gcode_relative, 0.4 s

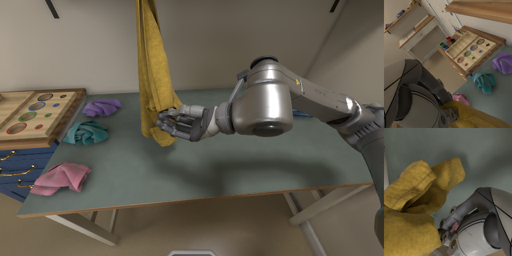R 436 70 1087, 21 97 12, 25 7 -97, 0, tips 21 61 127, 29 65 137, 6 49 130, -11 53 132. L 514 90 1327, 0 0 -100, -8 -100 0, 0, tips 19 -51 131, 23 -66 136, 5 -59 135, -12 -55 131. Base. Head 0 46. Camera 136 -1 1347, 69 0 -72, 0 -100 0

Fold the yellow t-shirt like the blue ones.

T1 M100 (thumb) 0.0 0.3 0.1
T1 M100 (index) -0.5 -1.0 -0.2
